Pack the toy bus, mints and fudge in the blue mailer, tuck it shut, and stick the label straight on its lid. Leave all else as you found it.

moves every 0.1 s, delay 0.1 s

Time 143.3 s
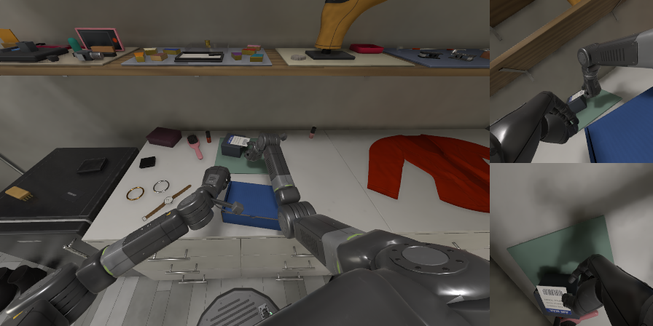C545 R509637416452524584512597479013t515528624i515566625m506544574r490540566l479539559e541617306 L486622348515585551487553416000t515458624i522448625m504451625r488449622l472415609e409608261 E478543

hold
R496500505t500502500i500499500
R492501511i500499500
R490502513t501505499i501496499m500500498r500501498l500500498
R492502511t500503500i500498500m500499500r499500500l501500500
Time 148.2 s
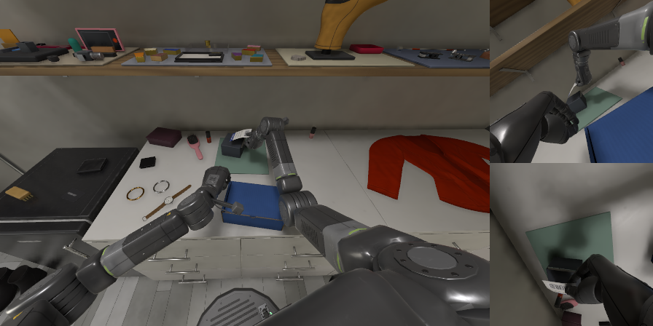C545 R508620417442520579515598486000t514544624i516554626m506545563r490543556l478542551e543612311 L486623348515585551487553416000t515458624i522448625m504451625r488449622l472415609e409608260 E478543

R526500459509482499500e537525472
R525499460509481498500
R524499463508481498500
R522497466507481498500
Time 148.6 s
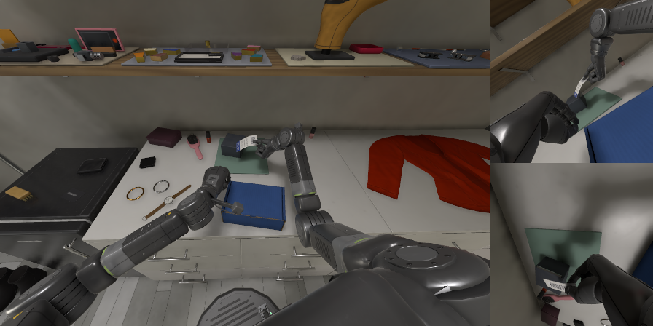C545 R518619400423513563519598503000t514544624i517554626m506545563r490543556l478542551e559624298 L486623348515585551487553416000t515458624i522448625m504451625r488449622l472415609e409608261 E478543

R520496468507481498500t505517494
R519495469507480498500
R517495470506480498500
R514494472506481498500
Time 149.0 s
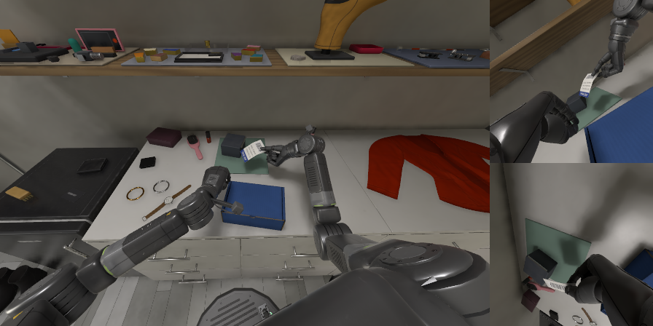C545 R525618387410511542519597517000t515544625i517554626m506545563r490543556l478542551e570625292 L486623348515585551487553416000t515458624i522448626m504451625r488449622l472415609e409608261 E478543

R511493473506481498500
R509494473505480498500
R506493473505480497500
R503494474505481497500
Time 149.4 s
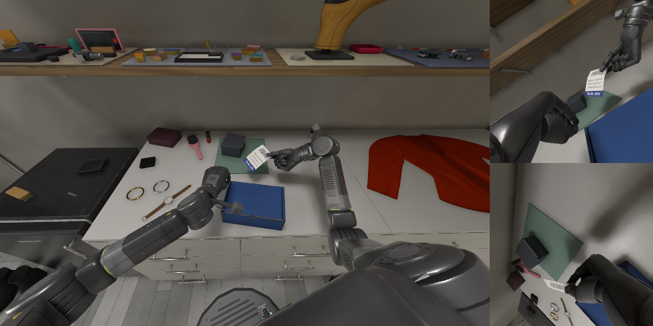C545 R529616375402511518516594529000t515545625i517554626m506545563r490543556l478542551e578624289 L485623348515585551487553416000t515458624i522448625m504451625r488449622l472415609e408608261 E478543

R500494475505481497500
R498495475504481497500
R495495475504480497500e517491501
R493496475504480497500e521489502
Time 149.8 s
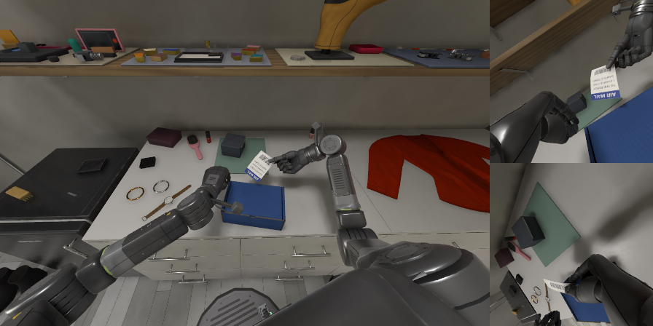C545 R529615365401515493511592538000t515545625i517554626m506545563r490543556l478542551e583622289 L485623348515585551487553416000t515458624i522448625m504451625r488449622l472415609e408608261 E478543

R491496476504480497500e518489503
R489497476505480497500e515489504
R487497477505481497500e515487506
R486499477505481496500e517485507
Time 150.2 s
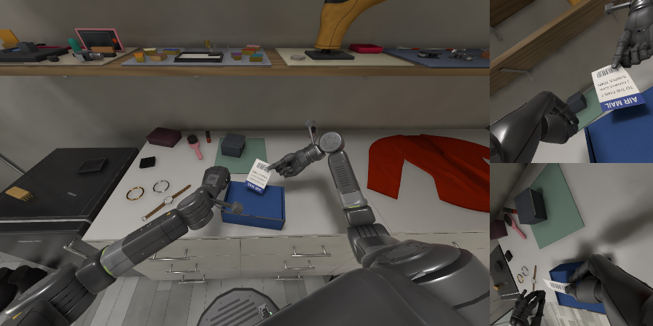C545 R526614355407520468504589546000t515545625i517554626m506545563r490543556l478542551e590617290 L485623348515585551487553416000t515458624i522448626m504451625r488449622l472415609e408608261 E478543

R486500479504482496500e514485508
R487501481504483497500e507489508
R490503487503487498500
R493503491503490499500
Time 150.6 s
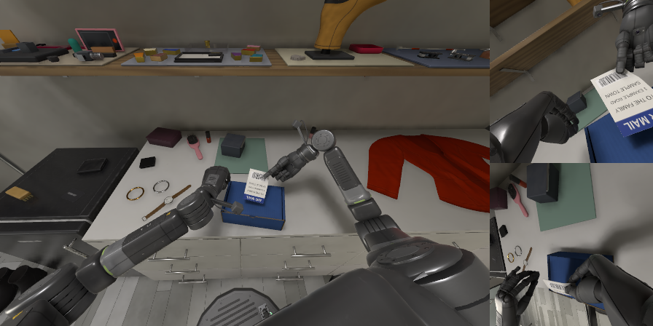C545 R521615346418526449496586551000t515545625i517554626m506545563r490543556l478542551e593613293 L485623348515584551487553416000t515458624i522448625m504451625r488449622l472415609e408608261 E478543

R496502496
hold
R499499499500500500500
hold
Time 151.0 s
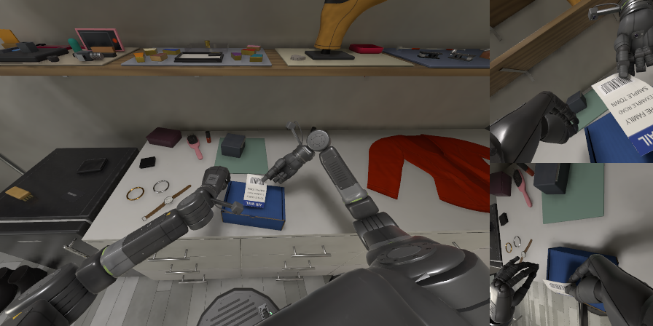C545 R520616345422528444493585552000t515545625i517554626m506545563r490543556l478542551e593613294 L485623348515585551487553416000t515458624i522448625m504451625r488449622l472415609e408608261 E478543

hold
R499503500499501498500 L507499494
R499507500499501497500 L514500489
R500509500498502496500 L522500484
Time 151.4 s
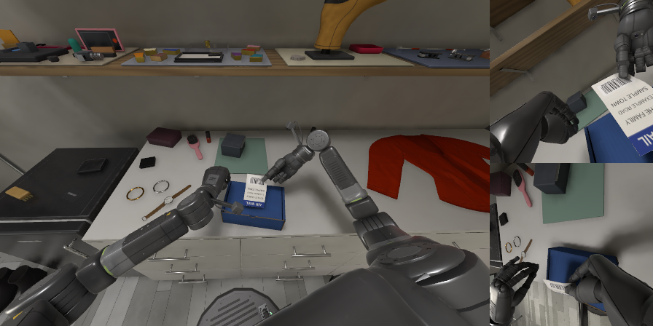C545 R520617345422529444495586551000t515545625i517554626m506545563r490543556l478542551e592613294 L487623347515585551487553416000t515458624i522448625m504451625r488449622l472415609e410610261 E478543

R500509500498502497500 L525500482
R500511500498503496500 L527500481
R499513501498503495500t506517493i503483493 L527501481e520509503
R499514501498503494500 L525500482e519508503
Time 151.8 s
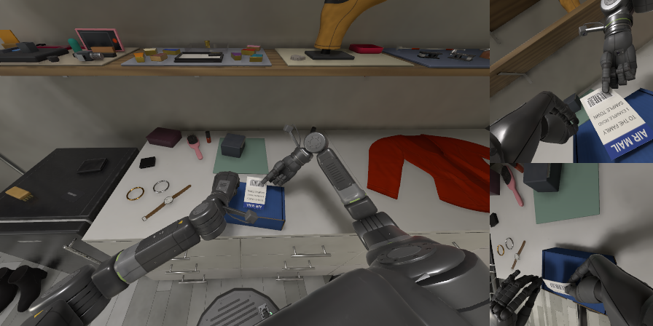C545 R520621345422530446500587549000t515545625i517554626m506545563r490543556l478542551e592613294 L496623341515585551487553416000t515458624i522448625m504451625r488449622l472415609e415613261 E478543

R499514501498503495500 L525500481e520508502
R499511500498503496500 L526500481e522508501
R499509500498503496500t503516493i500482492 L526500482500499500500e523508501
R499508500498502497500 L522500484e521507501
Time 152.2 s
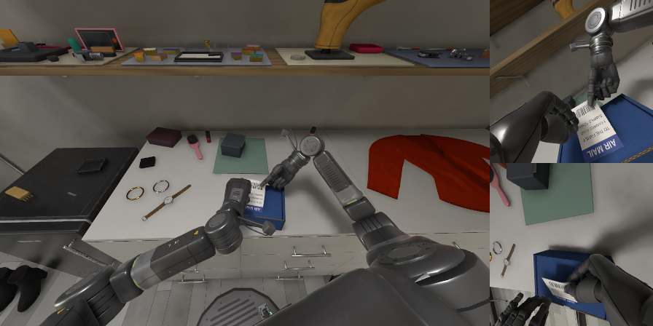C545 R520627346422534448508588546000t517545624i519554626m506545563r490543556l478542551e592614293 L507623333515584551487553416000t515458624i522448625m504451625r488449622l472415609e425617261 E478543

R499507500499501497500 L517500487e516505500
R499504500499501498500 L509500492
Rt506517493
hold
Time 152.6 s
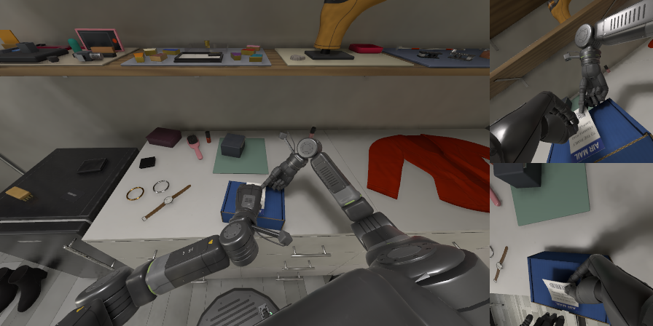C545 R520629346422536449512589544000t515544624i517554626m506545563r490543556l478542551e591614294 L513624329514584552488553416000t515458624i522448625m504451625r488449622l472415609e429618261 E478543

hold
hold
L500499500
L500504500
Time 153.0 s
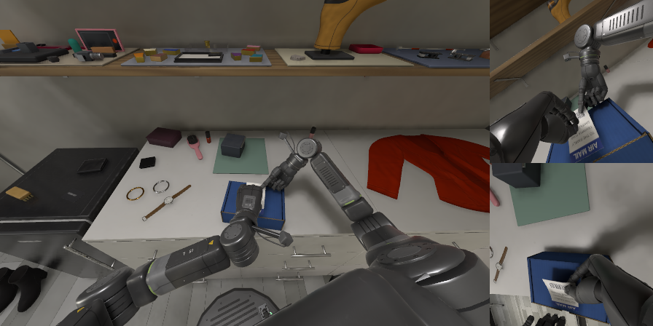C545 R520629346422536449512589544000t516544624i517554626m506545563r490543556l478542551e591614294 L513624329514585551488553416000t515458624i522448625m504451625r488449622l472415609e429618261 E478543

L500513499
L499520499
L499521499
L499519499
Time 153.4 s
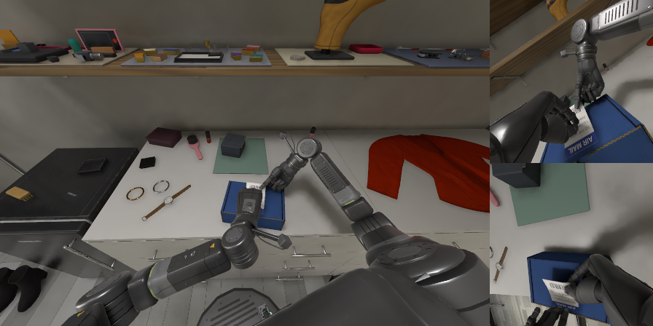C545 R520629346422536449512589544000t516544624i517554626m506545563r490543556l478542551e591614294 L513629329514585551488553416000t515458624i522448626m504451625r488449622l472415609e429620259 E478543

L499516499
L499510500e498501499
L499505500
Lt501493497i499506498m501502499l500501500
